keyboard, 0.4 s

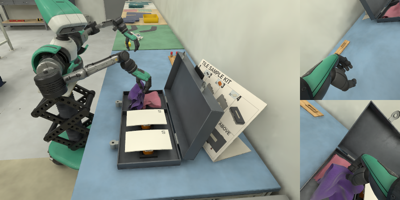R -32 519 836, 0 100 0, 100 0 9, 0, tips 14 38 124, 21 52 126, 5 52 126, -13 48 122, -28 49 109. L -138 479 1350, 0 100 0, -96 0 28, 35, tips 15 -22 124, 21 -72 125, 4 -71 125, -12 -72 121, -28 -74 109. Base. Camera 627, 0 58 81, 100 0 0

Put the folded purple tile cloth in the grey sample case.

R> d44 f34 w4
